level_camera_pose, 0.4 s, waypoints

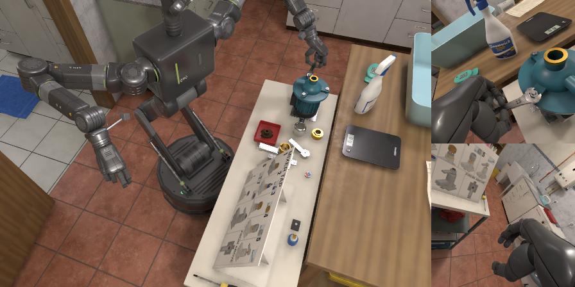R -352 930 513, -1 99 -15, 56 -12 -82, 35, tips 15 22 125, 24 72 126, 6 72 125, -10 40 66, -21 39 60. L 409 1020 1123, -12 98 -16, -92 -5 39, 2, tips 17 -34 106, 19 -57 109, 7 -45 63, -10 -43 56, -22 -42 51. Base. Camera 1976, -3 82 57, 100 4 0
R412732378499599485556488418035t500500500i500500500m500500500r500500500l500500500 L602755531488598484408495539002t500500500i500500500m500500500r500500500l500500500 B500500500

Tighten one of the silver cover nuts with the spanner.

R412732378499599484556487418036t500499500m500499500 L605755529485598487418495557000t501492495i501507496
